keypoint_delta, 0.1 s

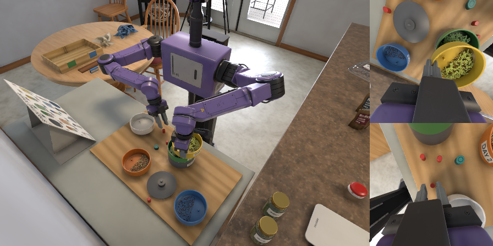R -96 805 736, 26 92 -31, -76 0 -65, 26. L 9 717 494, 0 100 0, 26 0 97, 4. Base. Camera 878, 1 73 68, 100 -2 0

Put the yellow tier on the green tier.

R500500500 L481508515498500495501500504 B500500500
